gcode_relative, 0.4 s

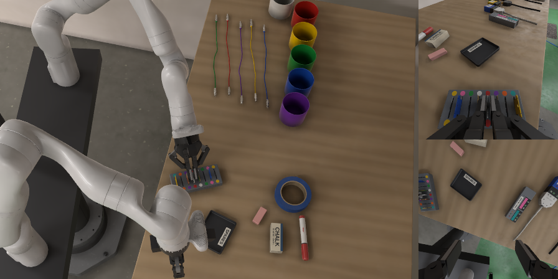R 511 -397 229, 2 3 -100, 19 -98 -3, 85. L 541 -101 62, 19 -65 -73, -96 -28 0, 6. Camera 556 -736 1450, 2 47 -88, 100 2 4

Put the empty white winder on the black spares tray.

T2 G91 G1 X0.0 Y0.0 Z0.0 A0.0 B0.0 C0.0 S0.0
